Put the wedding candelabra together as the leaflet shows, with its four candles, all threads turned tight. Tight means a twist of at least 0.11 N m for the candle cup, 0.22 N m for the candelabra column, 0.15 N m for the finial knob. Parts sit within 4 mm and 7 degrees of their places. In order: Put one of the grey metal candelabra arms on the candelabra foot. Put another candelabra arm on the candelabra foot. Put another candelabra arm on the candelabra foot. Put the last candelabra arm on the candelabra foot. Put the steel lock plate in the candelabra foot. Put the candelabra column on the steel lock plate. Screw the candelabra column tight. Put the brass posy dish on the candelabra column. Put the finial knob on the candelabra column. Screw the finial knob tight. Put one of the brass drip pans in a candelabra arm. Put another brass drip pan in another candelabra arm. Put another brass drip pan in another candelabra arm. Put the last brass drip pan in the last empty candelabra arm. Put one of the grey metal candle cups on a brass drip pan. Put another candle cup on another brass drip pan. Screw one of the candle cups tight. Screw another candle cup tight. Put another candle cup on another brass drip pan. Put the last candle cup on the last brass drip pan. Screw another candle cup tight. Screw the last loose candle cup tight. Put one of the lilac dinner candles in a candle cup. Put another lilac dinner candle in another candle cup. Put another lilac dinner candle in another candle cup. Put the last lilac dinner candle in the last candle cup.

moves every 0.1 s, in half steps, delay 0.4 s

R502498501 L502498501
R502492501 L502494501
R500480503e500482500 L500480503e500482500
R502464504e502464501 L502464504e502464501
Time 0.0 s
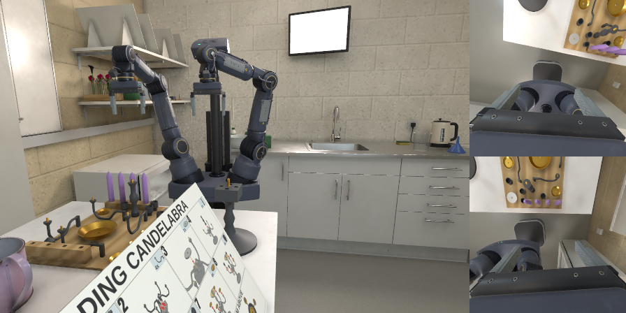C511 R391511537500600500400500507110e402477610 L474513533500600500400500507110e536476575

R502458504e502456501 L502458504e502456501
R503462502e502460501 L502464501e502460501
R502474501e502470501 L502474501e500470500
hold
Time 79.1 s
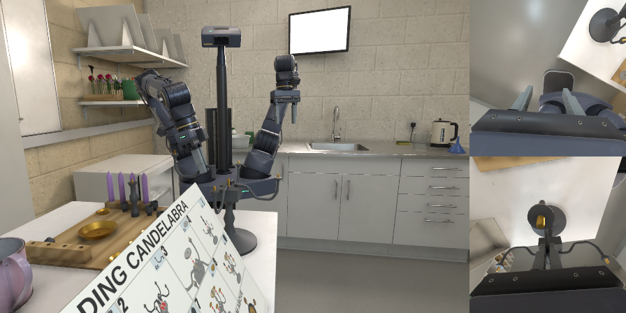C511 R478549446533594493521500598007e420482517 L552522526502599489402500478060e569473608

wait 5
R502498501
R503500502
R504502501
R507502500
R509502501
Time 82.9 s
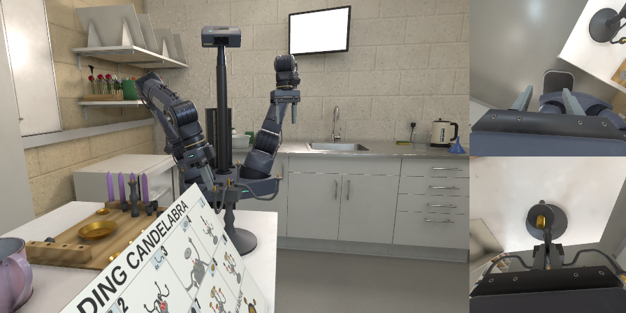C511 R483563445534594494521499598007e422485512 L552522526502599489402500478060e569473609

R499500502500500500519
hold
hold
hold
hold
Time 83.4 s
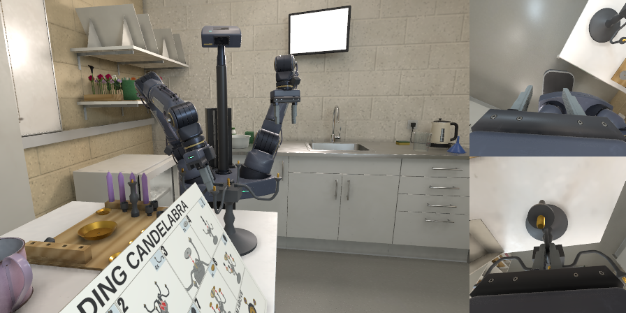C511 R483563446534594494521499598007e422485512 L552522526502599489402500478060e569473609

hold
R500494503
R500484503e496502499
R500474503
R497466508
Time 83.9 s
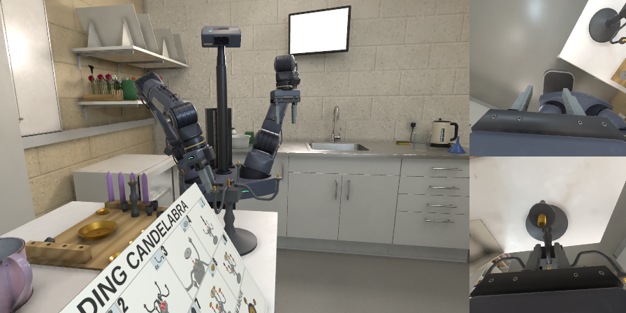C511 R483564445534594494521499598026e422485512 L552522526502599489402500478060e569473608

R496460519500500500540
R490470546500500500540
R484484572499498502540
R478492592500498503540
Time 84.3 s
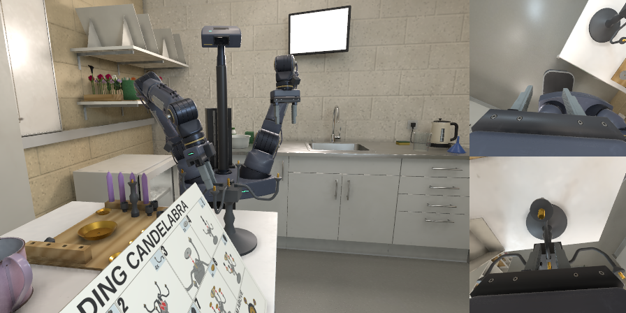C511 R483560446534594494521499598026e422485513 L552522526502599489402500478060e569473609

R475498599500496503540
R466508601502494504537
R458518595502492504500
R448530581501488508500
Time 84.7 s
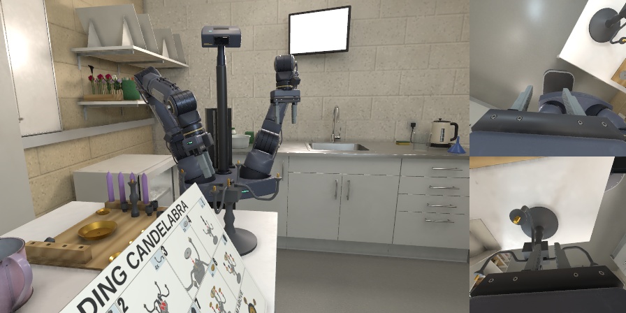C511 R480555457533594494520500598032e419479522 L552522526502599489402500478060e569473609

R436542570502486511500
R427552559502482514500
R420560552503478517500
R417564542501474520500
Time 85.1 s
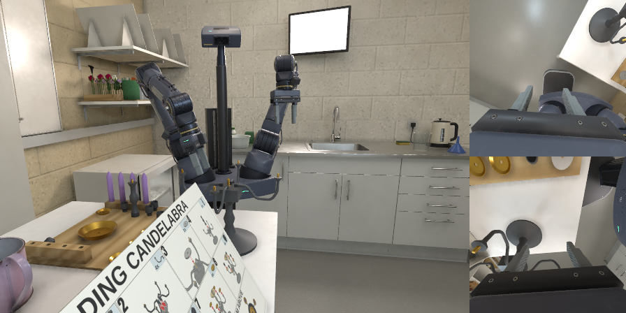C511 R472557478530595496515500599076e414473539 L552522526502599489402500478060e569473608

R417564535500470522500
R422558531497468522500
R430552527497468522500
R447538519496474519500
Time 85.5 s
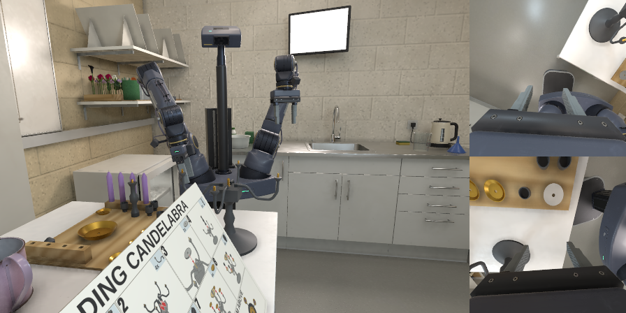C511 R456570490520598500501500600076e413471548 L552522526502599489402500478060e569473608

R468522512496484512500
R485510507498492506500
hold
hold
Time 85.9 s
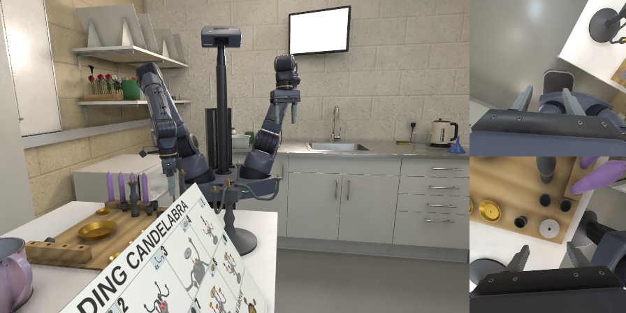C511 R440582496504600501477500597076e412471548 L552522526502599489402500478060e569473608

hold
hold
hold
hold
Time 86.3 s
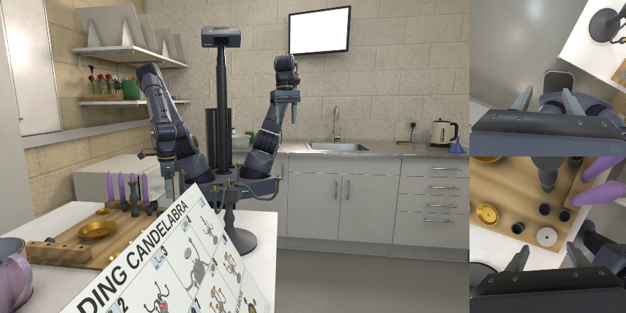C511 R437584497500600500472500596076e412471547 L552522526502599489402500478060e569473608

R502508501
R502520501500502500500
R503538500
R501550498e491518450
R500556500
R499556502
R500542503
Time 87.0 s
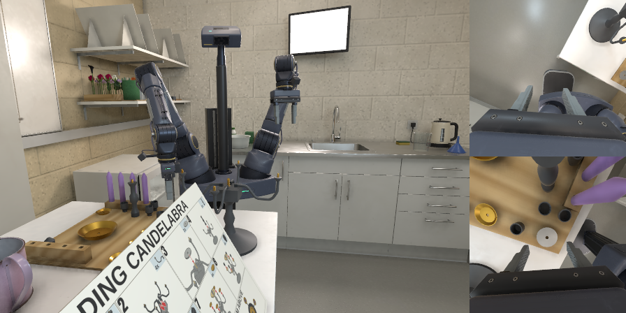C511 R437586496500600500472500596076e412472545 L552522526502599489402500478060e569473608

R500524503
R500510503
hold
hold
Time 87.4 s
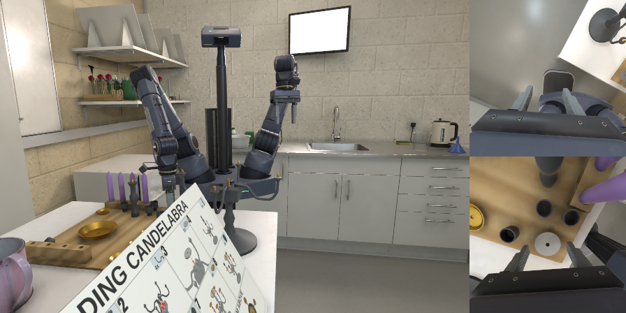C511 R437598496500600500473500596076e410476533 L551522526502599489402500478060e569473608

R500498500500500500460
R500498500500500500460
R499498502500500500460
hold
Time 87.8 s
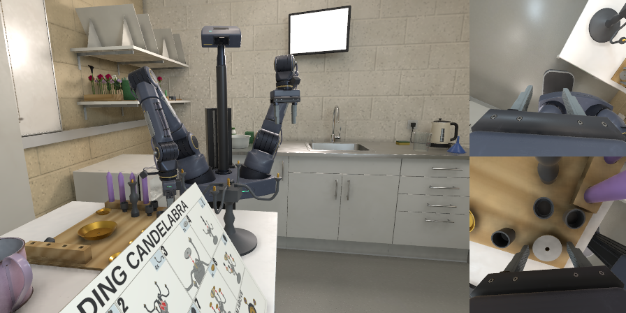C511 R438602496500600500473500596076e411478530 L552522526502599489402500478060e569473608

R500500503500500500460
R502500501500500500460
R500500503500500500490
R499500502500500500490
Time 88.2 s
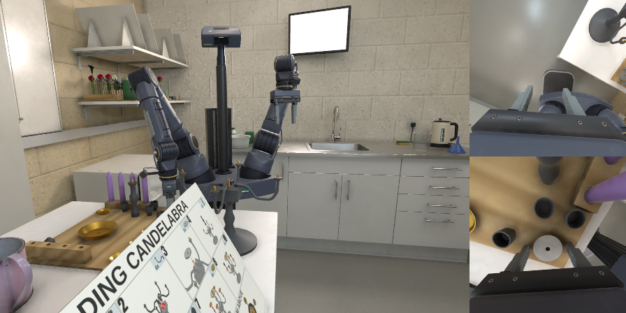C511 R438602496500600500473500596068e411478530 L552522526502599489402500478060e569473608

R499500502500500500490
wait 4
R500488500
R503472500
R507454493
R515440486500496500500
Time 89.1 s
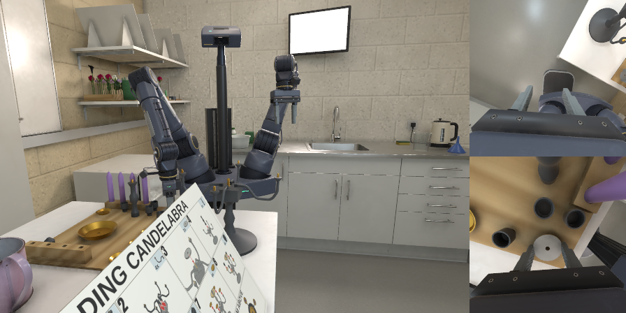C511 R438602496500600500473500596053e411478530 L552522526502599489402500478060e569473608

R526424474500494500500
R533410467500492500500
R537408460500490500500
R540410457500490500500
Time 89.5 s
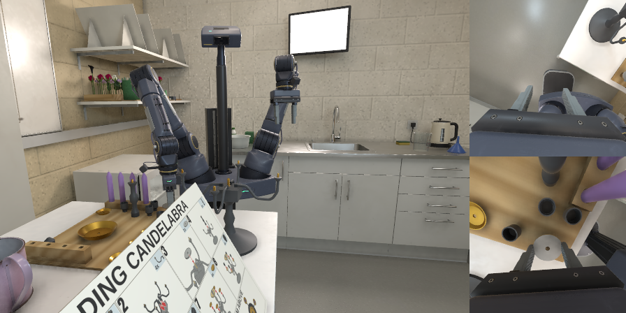C511 R439595495500600500473500596053e411476534 L551522526502599489402500478060e569473608

R545418453500492500500
R548422448500492500500
R554428443500490500500
R557434440498490499500e512516448
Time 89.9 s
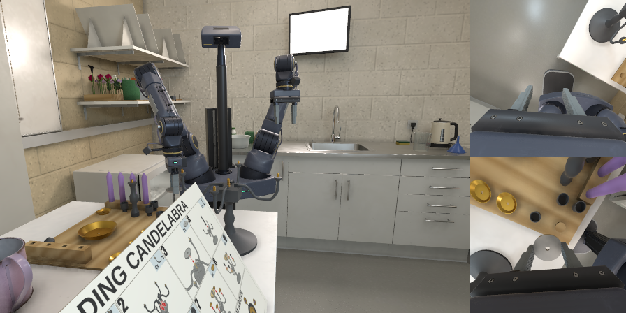C511 R446576487500600500466500594053e412473542 L552522526502599489402500478060e569473608

R559440436498492499500
R559446434500492500500
R564450433500490500500
R566456429498490499500
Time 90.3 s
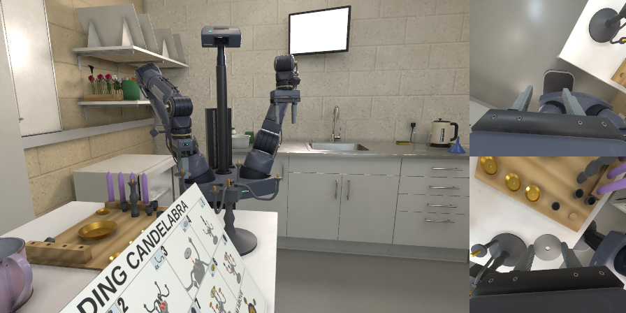C511 R457559475500600500460500592053e415473537 L552522526502599489402500478060e569473608

R568468428497492500500
R568482428497492500500
R564498430500492500500
R554510440500492500500
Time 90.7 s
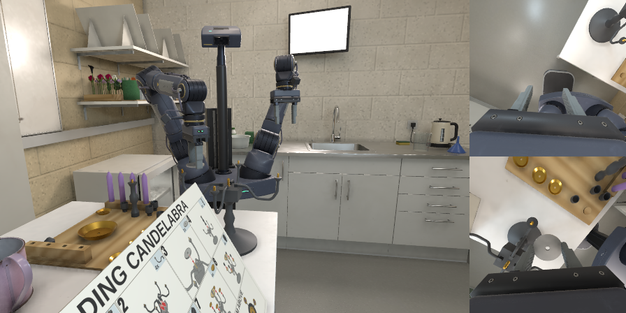C511 R471548460500600501454499589053e421478522 L552522526503599489402500478060e569473608

R540514457
R524510476498498499500
R510504490498498499500
hold
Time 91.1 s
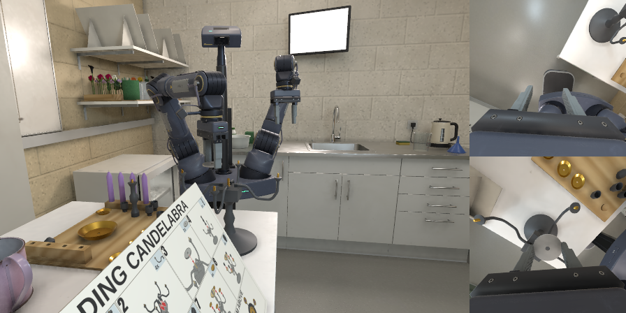C511 R485546444500600501448499586053e435487507 L552522526502599489402500478060e569473609

hold
hold
hold
hold
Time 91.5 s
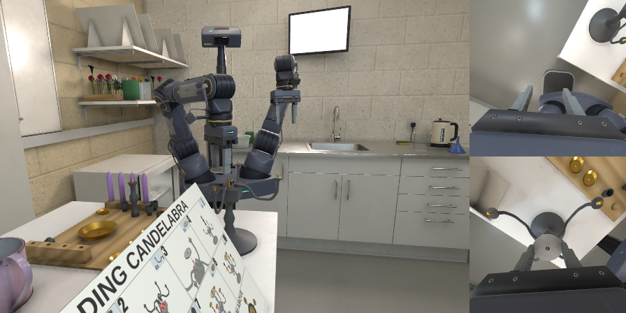C511 R490548439500600500446500584053e442492501 L552522526502599489402500478060e569473609

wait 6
R500500503
R504502505
R507504507
R507502507
R507502507
R507504507
R507504507
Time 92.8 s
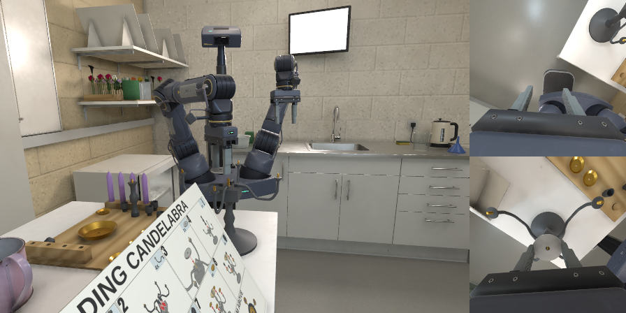C511 R490548440500600500446500584053e442492501 L552522526502599489402500478060e569473609

R507504507
R507502507
R507502507
R507504507498500499500
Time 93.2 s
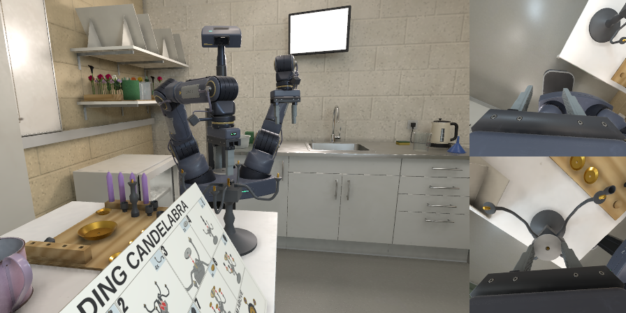C511 R492549441500600500446500584053e443492502 L552522526502599489402500478060e569473609

R507506507e495504497
R505506506
R502508504
R499508504
